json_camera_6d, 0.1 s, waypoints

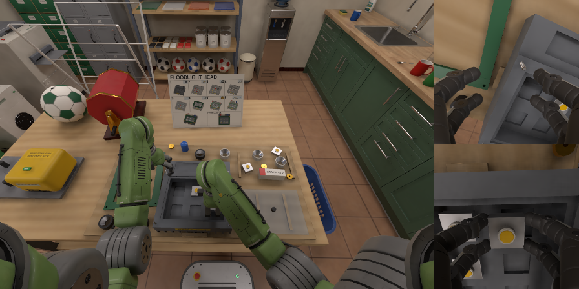R -14 240 702, 0 62 78, -2 78 -62, 38, tips 18 -27 146, 18 27 146, -18 27 146, -18 -27 146. L -237 116 717, 0 62 78, 94 -26 21, 62, tips 18 39 147, 18 -39 146, -18 -39 147, -18 39 147. Base. Head 0 52. Camera 781, 0 -62 -78
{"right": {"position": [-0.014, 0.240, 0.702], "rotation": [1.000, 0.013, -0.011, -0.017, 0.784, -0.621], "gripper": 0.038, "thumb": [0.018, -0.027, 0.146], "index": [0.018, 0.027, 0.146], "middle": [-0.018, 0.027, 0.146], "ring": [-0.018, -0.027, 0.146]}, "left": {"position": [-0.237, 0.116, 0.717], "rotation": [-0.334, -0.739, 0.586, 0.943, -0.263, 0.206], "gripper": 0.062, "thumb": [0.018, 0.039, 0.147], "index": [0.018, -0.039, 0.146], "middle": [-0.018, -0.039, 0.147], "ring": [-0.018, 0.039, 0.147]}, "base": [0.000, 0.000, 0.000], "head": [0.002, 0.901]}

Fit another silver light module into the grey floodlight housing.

{"right": {"position": [-0.013, 0.246, 0.710], "rotation": [1.000, 0.014, -0.011, -0.017, 0.784, -0.621], "gripper": 0.023, "thumb": [0.018, -0.017, 0.143], "index": [0.018, 0.012, 0.142], "middle": [-0.018, 0.012, 0.142], "ring": [-0.018, -0.012, 0.142]}, "left": {"position": [-0.237, 0.116, 0.717], "rotation": [-0.334, -0.738, 0.586, 0.943, -0.263, 0.206], "gripper": 0.062, "thumb": [0.018, 0.040, 0.146], "index": [0.018, -0.039, 0.146], "middle": [-0.018, -0.039, 0.147], "ring": [-0.018, 0.039, 0.146]}, "base": [0.000, 0.000, 0.000], "head": [0.003, 0.898]}
